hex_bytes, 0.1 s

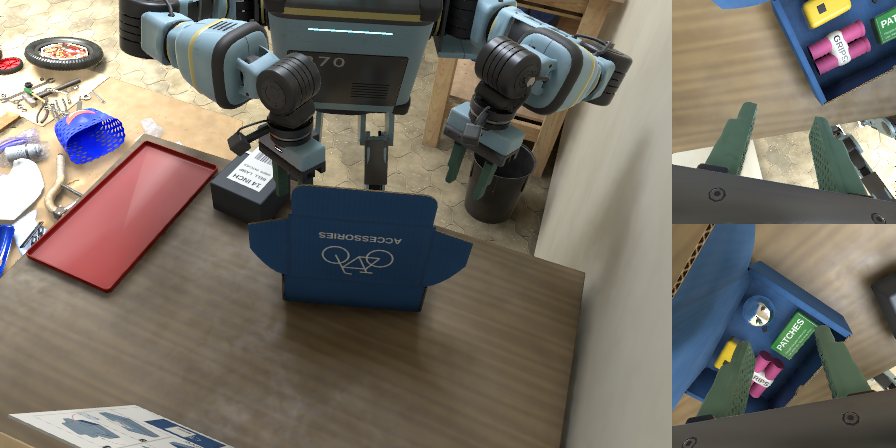R -34 713 714, 4 99 -9, -66 9 75, 50. L 250 685 734, -11 99 -13, -71 2 70, 44. Base. Camera 906, 4 73 68, 100 -5 0

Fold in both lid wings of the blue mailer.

84D84675F7DE7AD98F94F87278A7BA7A384394A987800800800
